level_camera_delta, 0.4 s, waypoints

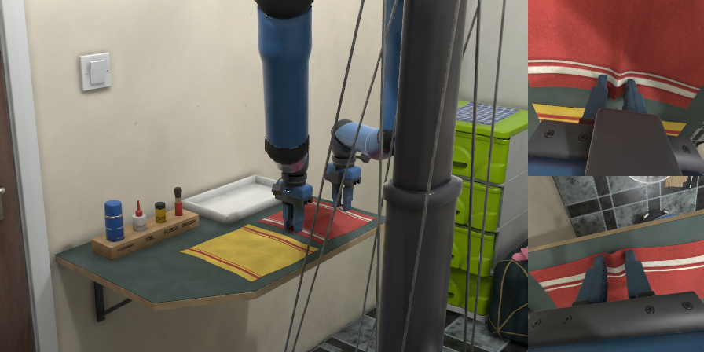R 235 733 1944, 0 100 0, 73 0 -68, 26. L 84 733 1782, 0 100 0, 74 0 -68, 25. Base. Camera 1547, 0 31 95, 100 0 0

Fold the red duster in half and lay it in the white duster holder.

R500502500500500500482 L499503500500500500483 B500500500
